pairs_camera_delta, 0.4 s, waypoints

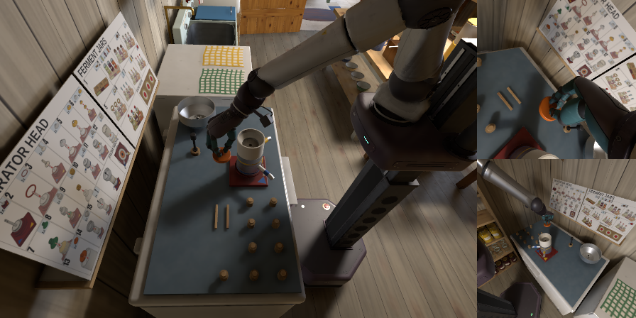R -52 -26 746, -6 64 76, -93 24 -28, 4, tips 15 36 124, 24 56 126, 6 54 124, -10 43 56, -22 41 51. Base. Camera 801, 4 -64 -77

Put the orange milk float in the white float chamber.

position x=+78 y=-57 z=+53 rotation rx=-0.2 ry=+2.2 rz=+1.9 grip=-4 thumb thumb_x=+3 thumb_y=+14 thumb_z=-5 index index_x=-2 index_y=-10 index_z=-4 middle middle_x=+0 middle_y=-4 middle_z=-2 ring ring_x=+0 ring_y=+0 ring_z=+0 little little_x=+1 little_y=+0 little_z=+0 | base forward=+0 left=+0 turn_left=+0.0
